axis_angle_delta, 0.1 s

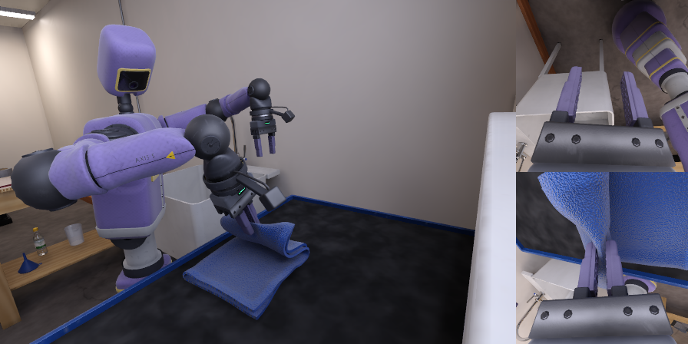R 337 -353 80, 29 26 -92, -68 -62 -39, 8. L 415 10 137, 4 -6 -100, -83 -55 0, 41. Camera 322 -791 293, 8 96 -26, 99 -10 -7

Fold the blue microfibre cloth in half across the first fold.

right position: -1.5 -1.6 -1.4; rotation: 0.66 -0.75 0.00 7.2; gripper: 0.4
left position: 0.0 0.0 0.0
